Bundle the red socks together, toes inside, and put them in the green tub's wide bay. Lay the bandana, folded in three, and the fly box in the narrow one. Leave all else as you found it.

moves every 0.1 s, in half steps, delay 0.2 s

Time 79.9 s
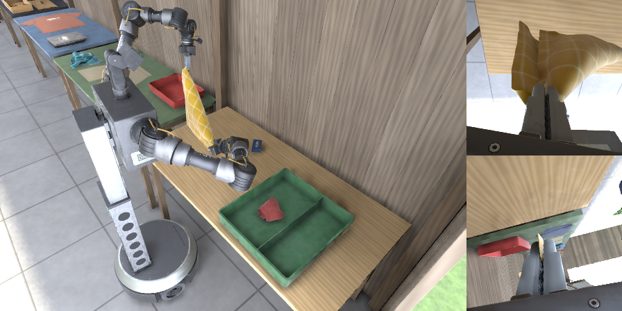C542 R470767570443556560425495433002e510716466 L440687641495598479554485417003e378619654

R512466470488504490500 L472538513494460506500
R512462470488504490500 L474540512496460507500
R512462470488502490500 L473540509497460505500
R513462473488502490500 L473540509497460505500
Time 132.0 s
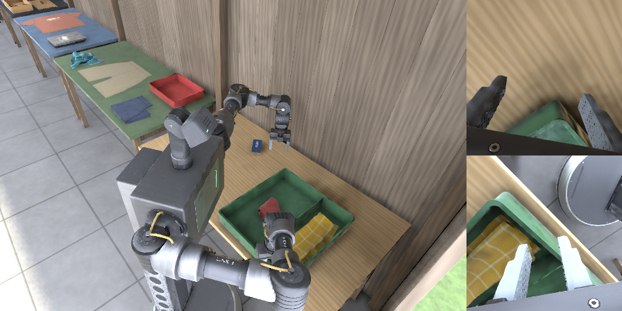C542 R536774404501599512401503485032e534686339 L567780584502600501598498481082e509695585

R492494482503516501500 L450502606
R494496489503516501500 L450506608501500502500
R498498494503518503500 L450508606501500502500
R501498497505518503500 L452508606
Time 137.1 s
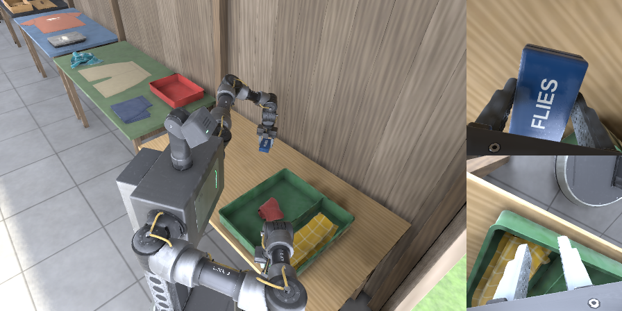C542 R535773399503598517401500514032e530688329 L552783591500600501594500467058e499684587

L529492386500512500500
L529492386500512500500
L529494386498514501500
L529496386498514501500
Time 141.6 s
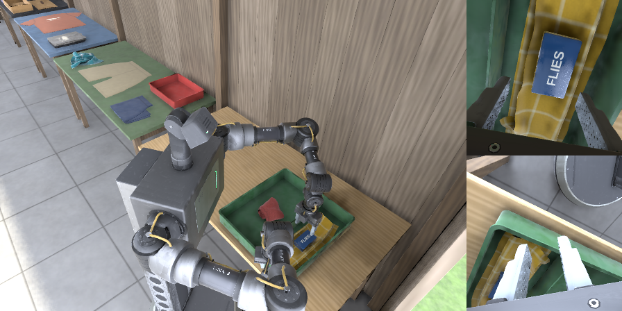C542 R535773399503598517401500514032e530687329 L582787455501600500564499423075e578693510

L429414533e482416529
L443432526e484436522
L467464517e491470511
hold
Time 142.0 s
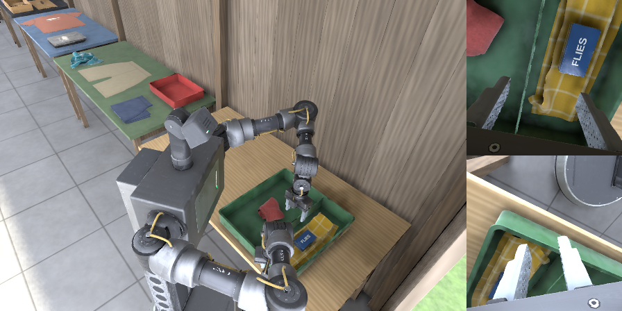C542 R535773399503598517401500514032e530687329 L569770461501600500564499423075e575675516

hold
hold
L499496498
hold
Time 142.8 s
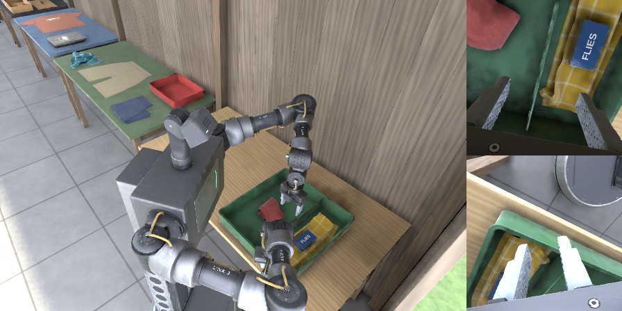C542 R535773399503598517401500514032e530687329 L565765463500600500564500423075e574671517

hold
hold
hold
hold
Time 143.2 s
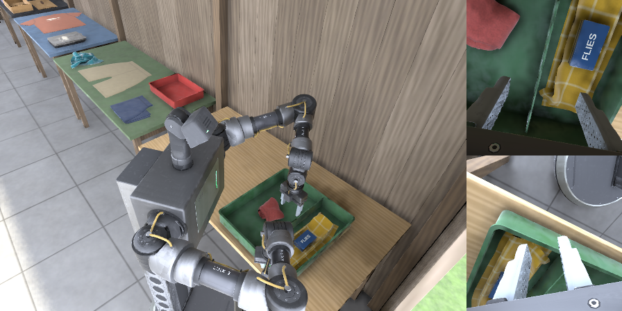C542 R535773399503598517401500514032e530687329 L565765463500600500564500423075e574671517

hold
hold
hold
hold
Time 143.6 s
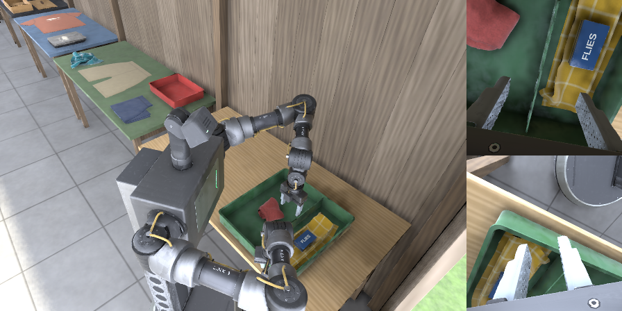C542 R535773399503598517401500514032e530687329 L565765463500600500564500423075e574671517

done
